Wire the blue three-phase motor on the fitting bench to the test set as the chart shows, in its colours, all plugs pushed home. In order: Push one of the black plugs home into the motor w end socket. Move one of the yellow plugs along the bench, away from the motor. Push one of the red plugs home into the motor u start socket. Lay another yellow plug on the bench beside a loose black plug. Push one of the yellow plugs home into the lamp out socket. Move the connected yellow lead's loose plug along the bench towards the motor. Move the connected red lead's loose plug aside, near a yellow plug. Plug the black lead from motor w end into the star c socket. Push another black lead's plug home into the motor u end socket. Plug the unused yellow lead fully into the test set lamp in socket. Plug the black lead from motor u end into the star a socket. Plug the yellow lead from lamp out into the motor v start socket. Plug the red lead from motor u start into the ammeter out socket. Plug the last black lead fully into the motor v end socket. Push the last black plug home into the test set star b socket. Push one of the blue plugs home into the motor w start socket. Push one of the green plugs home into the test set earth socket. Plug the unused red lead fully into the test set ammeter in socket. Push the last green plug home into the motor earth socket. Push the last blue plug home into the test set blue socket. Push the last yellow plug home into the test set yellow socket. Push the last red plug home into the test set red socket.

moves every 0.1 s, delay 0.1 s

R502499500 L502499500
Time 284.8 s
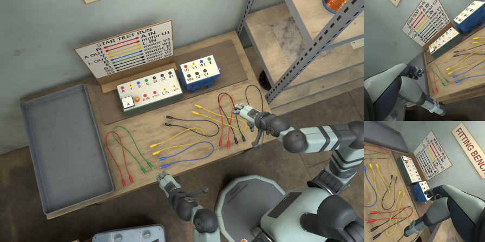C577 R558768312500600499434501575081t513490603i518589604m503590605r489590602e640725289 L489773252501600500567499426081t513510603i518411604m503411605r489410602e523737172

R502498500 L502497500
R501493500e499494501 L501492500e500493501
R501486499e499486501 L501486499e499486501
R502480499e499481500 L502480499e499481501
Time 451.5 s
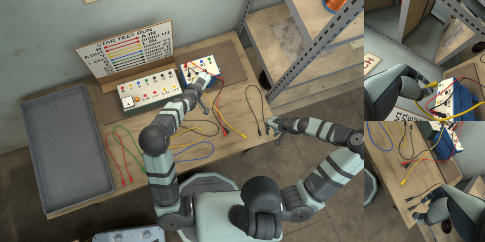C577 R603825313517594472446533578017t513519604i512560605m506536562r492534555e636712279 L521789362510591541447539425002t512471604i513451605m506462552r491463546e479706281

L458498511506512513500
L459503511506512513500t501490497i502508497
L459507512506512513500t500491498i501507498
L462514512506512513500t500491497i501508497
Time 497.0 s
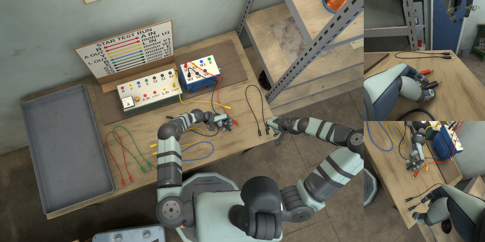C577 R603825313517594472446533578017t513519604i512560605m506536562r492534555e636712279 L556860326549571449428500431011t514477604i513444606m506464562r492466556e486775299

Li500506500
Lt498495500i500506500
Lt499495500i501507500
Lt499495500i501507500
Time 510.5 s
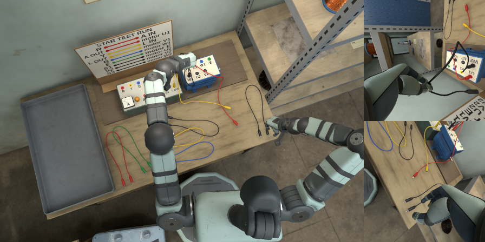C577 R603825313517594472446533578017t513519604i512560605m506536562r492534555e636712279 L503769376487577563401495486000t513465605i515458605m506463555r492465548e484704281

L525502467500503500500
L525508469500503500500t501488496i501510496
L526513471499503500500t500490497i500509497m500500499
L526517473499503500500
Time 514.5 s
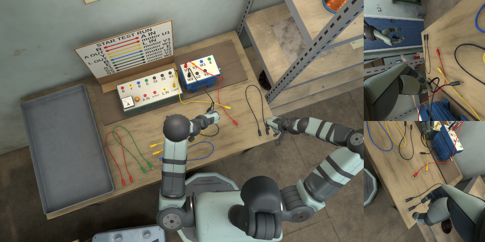C577 R603825313517594472446533578017t513519604i512560605m506536562r492534555e636712279 L530829335496577564400494500000t512465605i514457605m506463555r492465548e494723294

L477519499
L478518499
L478518499
L478519499
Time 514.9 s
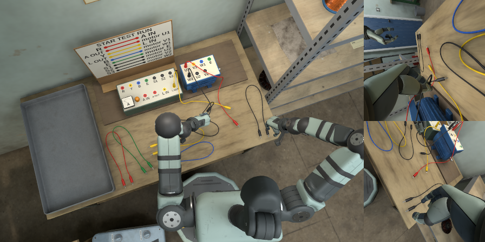C577 R603825313517594472446533578017t513519604i512560605m506536562r492534555e636712279 L521837335496577564400494500000t512465605i514458605m506463555r492465548e487731297

L479519498
L481518499
L482516499
L487512499
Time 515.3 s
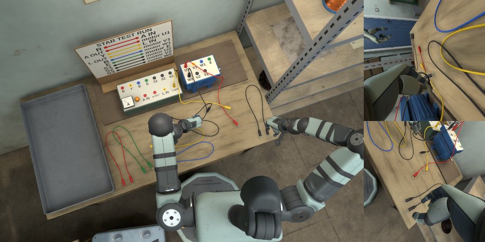C577 R603825313517594472446533578017t513519604i512560605m506536562r492534555e636712279 L512846335496577564400494500000t512465605i514458605m506463555r492465548e480740299

L491509499
L495504499
hold
L500499499
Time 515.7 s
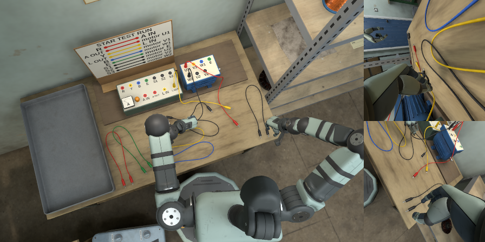C577 R603825313517594472446533578017t513519604i512560605m506536562r492534555e636712279 L507850335496577564400494501000t512465605i514458605m506463555r492465548e477744300

hold
hold
hold
hold
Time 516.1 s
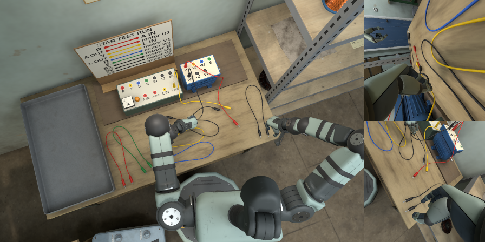C577 R603825313517594472446533578017t513519604i512560605m506536562r492534555e636712279 L508850335496577564400494500000t512465605i514458605m506463555r492465548e477744300

hold
L500499499
hold
L500500499
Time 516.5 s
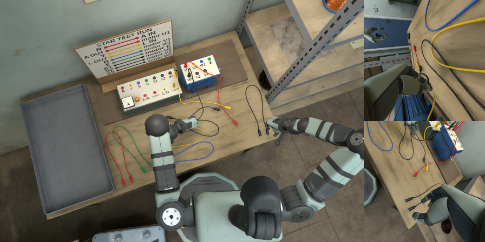C577 R603825313517594472446533578017t513519604i512560605m506536562r492534555e636712279 L508850335496577564400494500000t512465605i514458605m506463555r492465548e478744300

L500500499
Lt501492498i501507498r500500501
Lt501502500i500497500m500500503r500501503
Lt501513500i499486501m500501506r500501505
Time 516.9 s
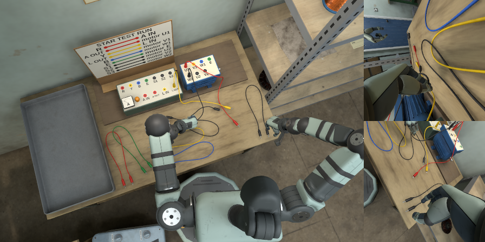C577 R603825313517594472446533578017t513519604i512560605m506536562r492534555e636712279 L508850335496577564400494500000t512465605i514457605m506463555r492465549e478745300

Lt501517499i499483500m500501506r500501505
Lt500515499i498484499m500500505r500501504
Lt500508499i499491499m500500502
Li500497500
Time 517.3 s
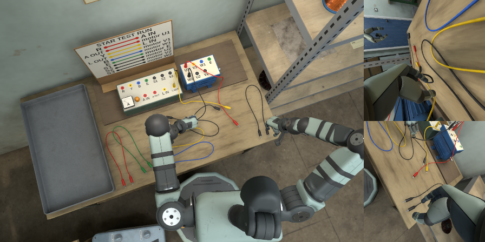C577 R603825313517594472446533578017t513519604i512560605m506536562r492534555e636712279 L508850335496577564400494500015t513480605i513441605m506464562r492466555e478744300

hold
L500496497i500501500
L500491493
L500487488
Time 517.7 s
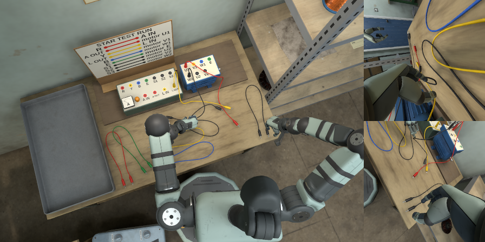C577 R603825313517594472446533578017t513519604i512560605m506536562r492534555e636712279 L508849334496577564400494500018t513482604i513439605m506464562r492467555e478744300

L500484485
L500478484
L500471484
L500474488
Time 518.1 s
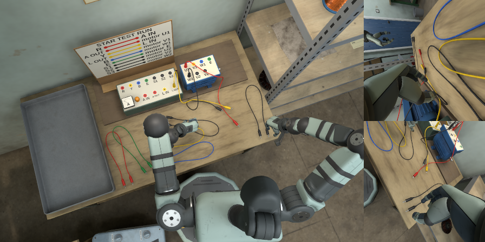C577 R603825313517594472446533578017t513519604i512560605m506536562r492534555e636712279 L508840328496577564400494500018t513482604i513440605m506464562r492467555e477737298

L500487494
hold
hold
hold
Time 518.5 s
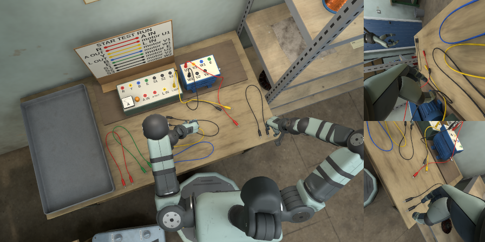C577 R603825313517594472446533578017t513519604i512560605m506536562r492534555e636712279 L508835326496577564400494500018t513482604i513440605m506464562r492467555e477730296

hold
hold
L502498501498498498500
L505496504494496496500
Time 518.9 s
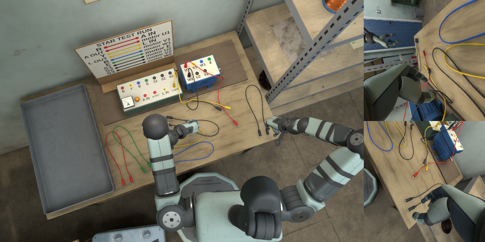C577 R603825313517594472446533578017t513519604i512560605m506536562r492534555e636712279 L508835326496577563400495500018t513482604i513440605m506464562r492467555e477730296

L508495508490494494500
L511496511488492492500
L513498512487491492500
L513500512486491492500
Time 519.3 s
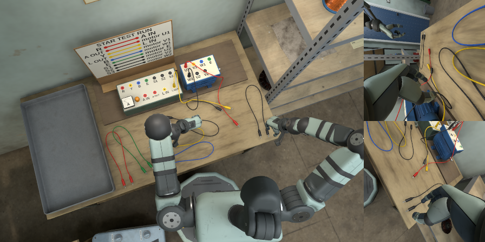C577 R603825313517594472446533578017t513519604i512560605m506536562r492534555e636712279 L513834330498586551401504490018t513482604i513440605m506464562r492467555e480728295

L512501512486491492500
L512501512486491491500
L512501512486491491500
L512502512486491492500
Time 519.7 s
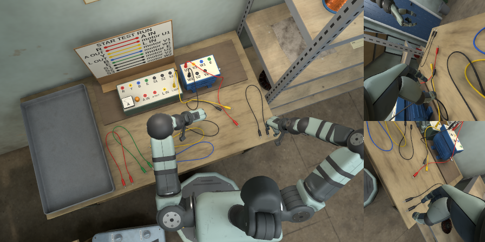C577 R603825313517594472446533578017t513519604i512560605m506536562r492534555e636712279 L519835335504595531404513474018t513482604i513440605m506464562r492467555e481729296

L512503512487491492500
L512504512487490491500
L511504512487490491500
L510504511487491492500
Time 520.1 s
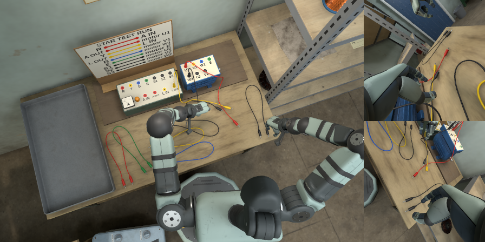C577 R603825313517594472446533578017t513519604i512560605m506536562r492534555e636712279 L524837340513598512411517458018t513482604i513440605m506464562r492467555e481734298

L510506511486491492500
L511506511486491491500
L511507511487491491500
L510508511487491492500
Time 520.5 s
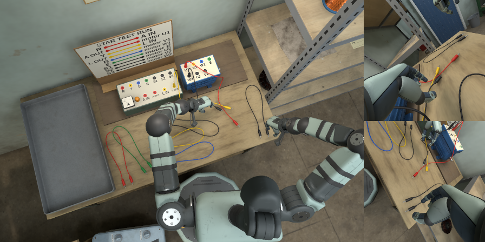C577 R603825313517594472446533578017t513519604i512560605m506536562r492534555e636712279 L530840345526596494420517442018t513482604i513440605m506464562r492467555e479742300

L509508510487491492500
L510508510487491491500
L509510510487491491500
L508511509487491492500
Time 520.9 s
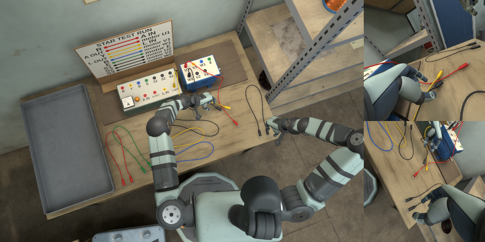C577 R603825313517594472446533578017t513519604i512560605m506536562r492534555e636712279 L535844350539590479431514429018t513482604i513440605m506464562r492467555e478754301

L507512508487490492500
L507513507487490492500
L505513506488492492500
L504513504490493493500
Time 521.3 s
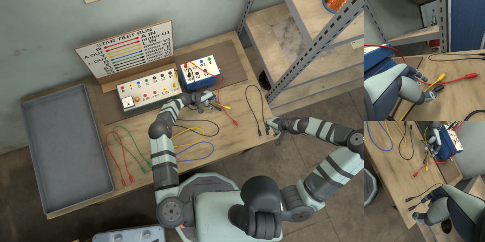C577 R603825313517594472446533578017t513519604i512560605m506536562r492534555e636712279 L539850353553579468443505418018t513482604i513440605m506464562r492467555e478768300

L502512502492494495500
L501510500495496496500
L500505499498498498500
hold
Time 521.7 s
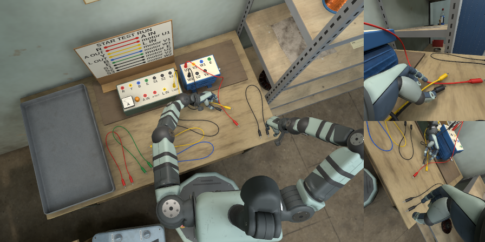C577 R603825313517594472446533578017t513519604i512560605m506536562r492534555e636712279 L540855355561571464449500414018t513482604i513440605m506464562r492467555e480780297

hold
hold
hold
hold
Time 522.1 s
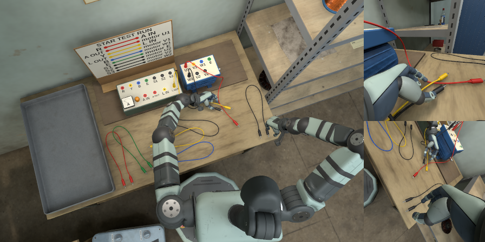C577 R603825313517594472446533578017t513519604i512560605m506536562r492534555e636712279 L540855355561571464450500414018t513482604i513440605m506464562r492467555e480781297

hold
L499498497
hold
hold
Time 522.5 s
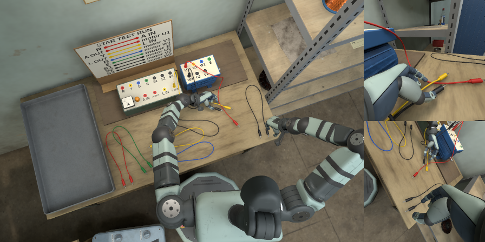C577 R603825313517594472446533578017t513519604i512560605m506536562r492534555e636712279 L540854354561571465450500414018t513482604i513440605m506464562r492467555e480780297

hold
L502501494500496500500t500497500i500503500
L505504489500491500500t500495500i500504500
L504507488500490500500t500495500i500504500
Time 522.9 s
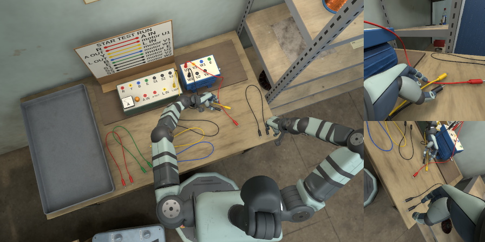C577 R603825313517594472446533578017t513519604i512560605m506536562r492534555e636712279 L541855353562571467453500411016t513480604i513441605m506464562r492467555e479778297

L503509491500491500500t500499500i500501500
L503509494t500496499i500504499
L503508497t500499500i500501500
L501504499
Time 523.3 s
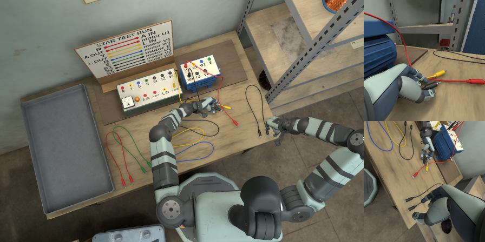C577 R603825313517594472446533578017t513519604i512560605m506536562r492534555e636712279 L542859350565571474463500407009t513476604i513445605m506464562r492467555e478776298

L500501498t500495499i501505499m500499499r500500499
Lt501489497i502511497m500500497r500500498
Lt501487496i502513496r500500497
Lm500500497
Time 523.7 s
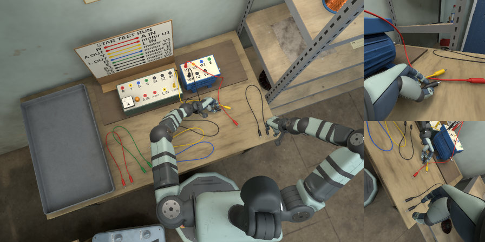C577 R603825313517594472446533578017t513519604i512560605m506536562r492534555e636712279 L543860350565571474463500407002t513471603i514450604m506464560r492466554e479778297

Lt499506502i499495502m499500502r500500502
Lt498507502i498494502m499500502r500500503
L500500500t498507502i498494502m500500502
Lt498506501i499498500m500500502
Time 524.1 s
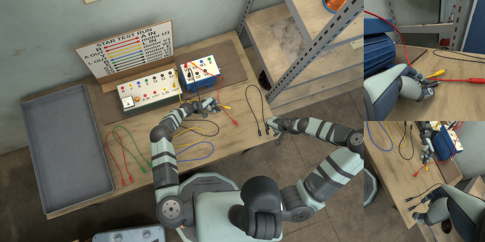C577 R603825313517594472446533578017t513519604i512560605m506536562r492534555e636712279 L543860351565571474463500407007t513474604i513446605m505464561r492467555e479778297

Li500499500
hold
Li500501500
L499501497t499498500i500503500
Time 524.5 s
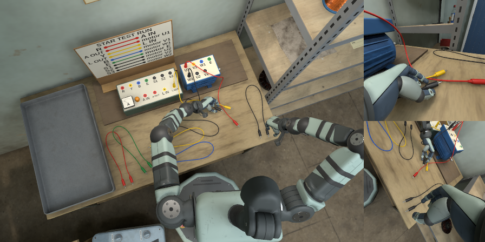C577 R603825313517594472446533578017t513519604i512560605m506536562r492534555e636712279 L543860351565571474463500407009t513476605i513445605m505464562r492466555e479778297

Lt499495500i500506500
Lt499494500
L500502498t499494500i501506500
Lt499494500i501507500
